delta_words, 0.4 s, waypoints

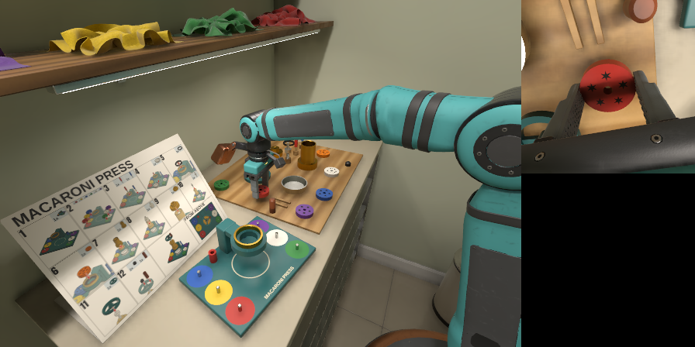R -19 510 725, 0 100 0, -50 0 -87, 54. Camera 559, -2 52 85, 100 4 0

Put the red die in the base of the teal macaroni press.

R left 2 up 71 near 22 close 10
